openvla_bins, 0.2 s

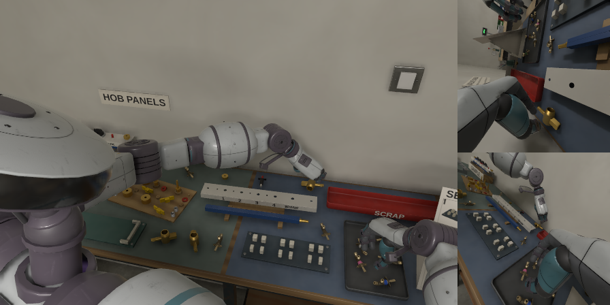R 403 285 1033, -5 75 66, -19 -66 73, 39, tips 21 28 153, 30 88 154, 6 88 155. L 306 84 1363, 32 28 90, -79 -44 42, 5, tips 21 -40 153, 24 -77 155, 8 -54 92. Base. Camera 954, -3 -81 -59

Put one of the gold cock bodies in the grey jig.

128 128 128 128 128 128 85 128 128 128 128 128 128 128 128 128 126 128 129 123 131 118 44 128 134 128 127 122 128 128 128 128 128 128 128
